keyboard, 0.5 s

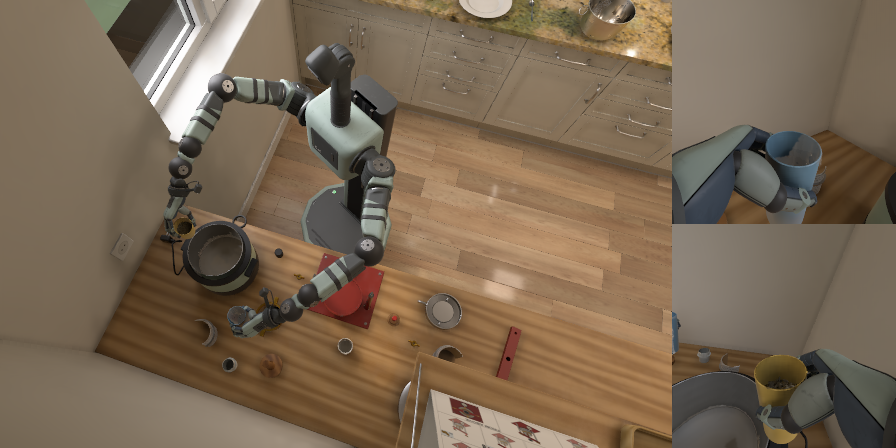R -497 1234 486, 32 82 -46, -73 -10 -68, 46, tips 15 12 105, 17 71 106, 3 71 106, -11 69 102. L -315 1299 205, -71 59 39, 50 4 86, 46, tips 15 -4 105, 18 -62 106, 3 -64 106, -11 -62 102. Base. Camera 1527, 0 93 38, 100 0 0

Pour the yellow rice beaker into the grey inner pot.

R> d6 f3 s12 i6 q7 j14 x15 L> x14
